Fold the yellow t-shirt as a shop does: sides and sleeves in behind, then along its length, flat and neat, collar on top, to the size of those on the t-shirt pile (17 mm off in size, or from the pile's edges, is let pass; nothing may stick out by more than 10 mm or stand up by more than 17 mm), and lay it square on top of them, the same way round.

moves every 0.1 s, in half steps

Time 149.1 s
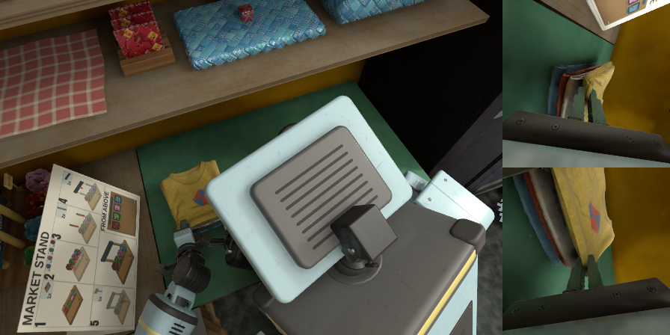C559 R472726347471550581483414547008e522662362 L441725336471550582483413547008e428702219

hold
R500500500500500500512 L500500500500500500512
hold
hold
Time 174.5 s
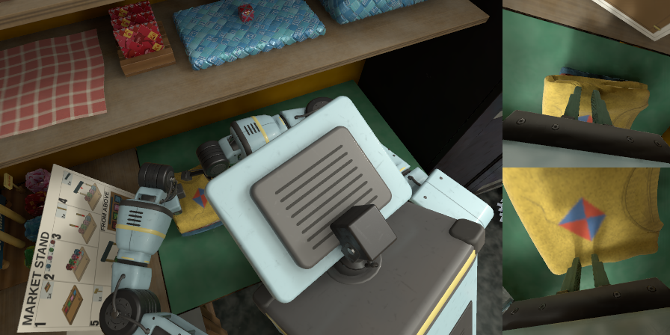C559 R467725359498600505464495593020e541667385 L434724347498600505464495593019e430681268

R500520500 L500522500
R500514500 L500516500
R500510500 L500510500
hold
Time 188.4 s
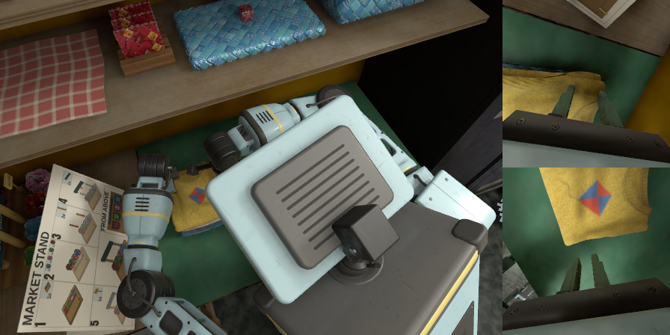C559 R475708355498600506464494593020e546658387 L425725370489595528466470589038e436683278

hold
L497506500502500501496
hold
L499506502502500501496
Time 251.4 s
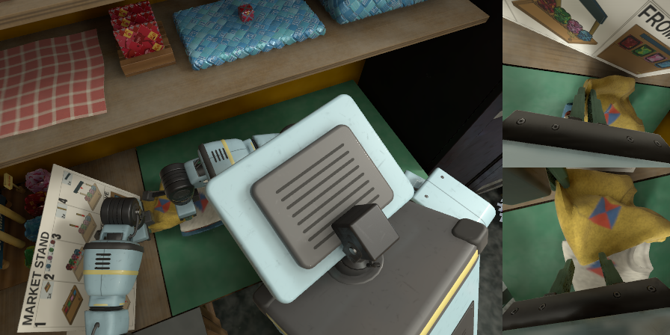C559 R441721342487599508465488593045e522666362 L414724331494598516468483593007e423684246

R491532498500500503500
R496532499
R499526502
R500520500
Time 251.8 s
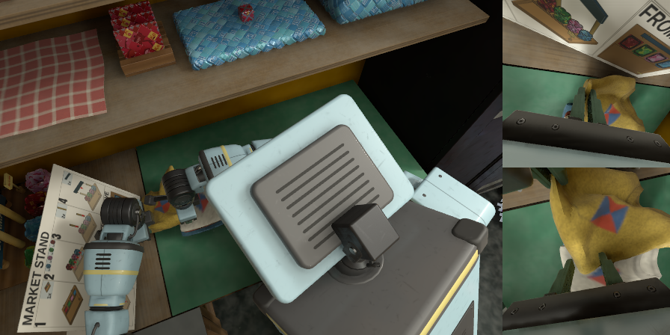C559 R440727342486599508465488593045e522670362 L414724331494599516468483593007e423684246

R500514500
R500508500
hold
hold
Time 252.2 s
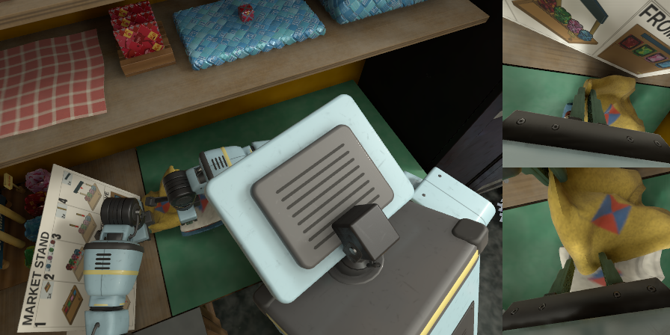C559 R440729342486599508465488593045e522671362 L414724331494599516468483593007e423684246

R500502500500500500496
hold
R500502500500500500496
hold
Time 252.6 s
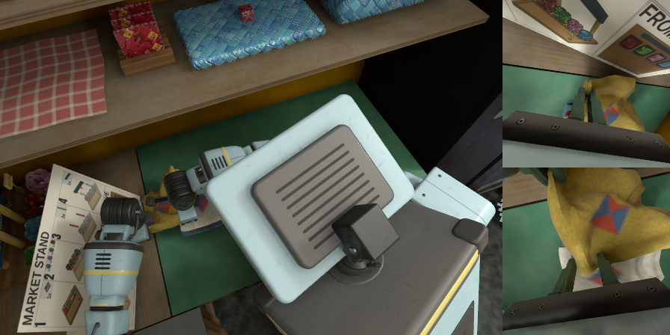C559 R440729342486599508465487593038e522671362 L414724331494599516468483593007e423684246

R501502498498500499496
hold
R498502499500500500496
hold
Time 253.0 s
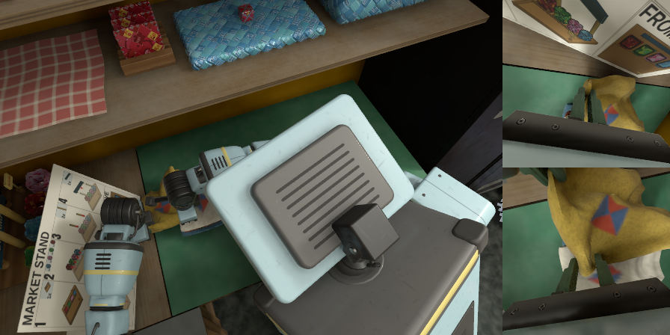C559 R440729342486599508465487593030e522671362 L414724331494599516468483593007e423684246

R501502498499500502496
hold
R500502500498500499496
hold
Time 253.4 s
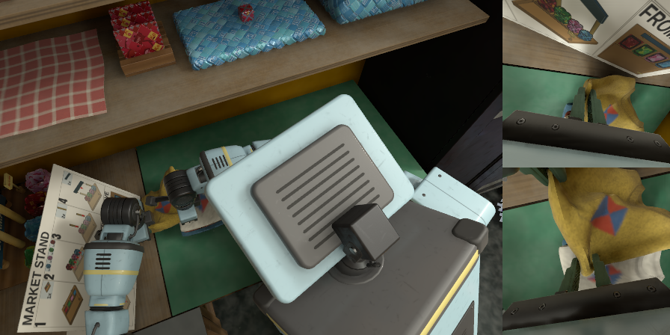C559 R440729342486599508465488593023e522671362 L414724331494599516468483593007e423684246

R498502499500498500496
hold
R500504500500500500496
hold
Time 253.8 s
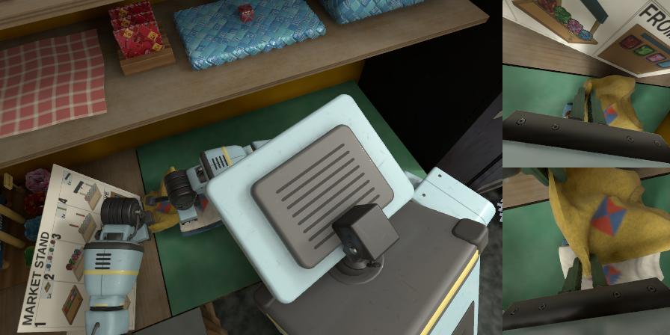C559 R440729342486599508465487593017e522671362 L414724331494599516468483593007e423684246

R501504498498500499496
hold
R500504497500500500496
hold
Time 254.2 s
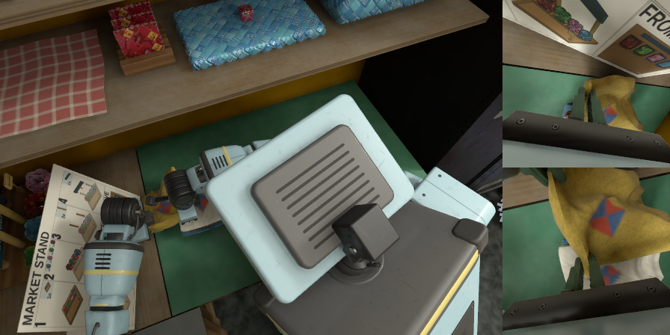C559 R440728342485599508465487593011e522671362 L414724331494599516468483593007e423684246

R500504497498500499497
hold
hold
hold
R500506497500500500497
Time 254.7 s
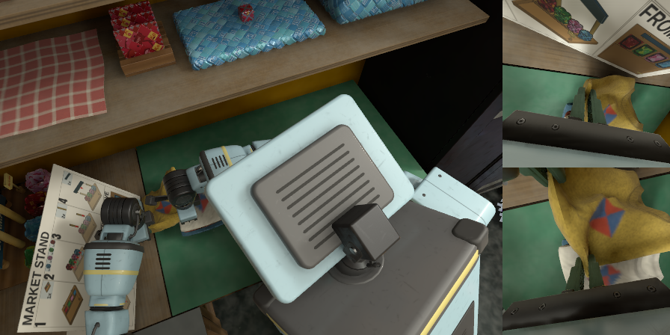C559 R440728342486599508465488593010e522671362 L414724331494599516468483593007e423684246

hold
hold
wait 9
R501502498 L499498502
R501498498502498501500 L499494502503500500500
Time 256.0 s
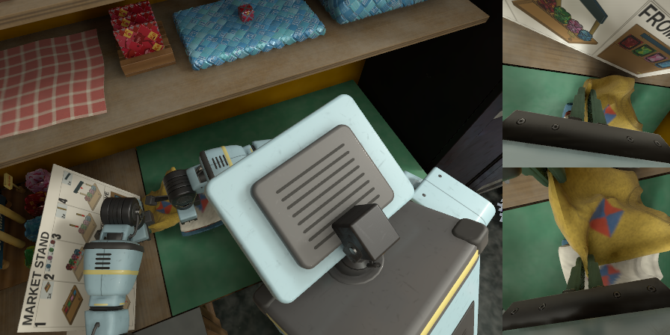C559 R440728342485599508465487593008e522670362 L414724331494598516468483593007e423684246

R501490498504500501500 L498490503504498501500
R502478501507500501500 L496486505506498502500
R501468506510500503500 L497478508508498503500
R500462510514500505500 L497474510510496503500
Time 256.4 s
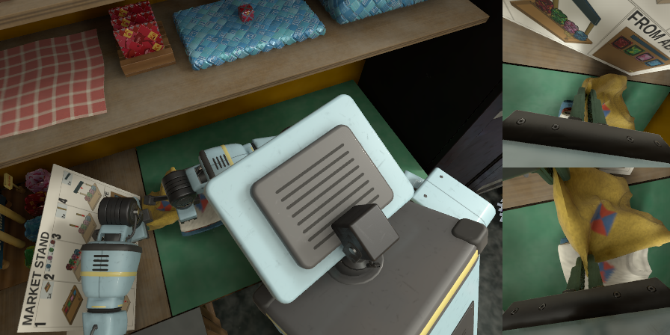C559 R440723343484598515465480591008e522668362 L413720332492597521467477592007e423683245

R500460513515500507500e505464504 L496472515512496504500
R500460513517500508500 L493470515514498505500
R500460513518500506500 L493470515515498507500
R499462514518500506500 L495470516515498507500
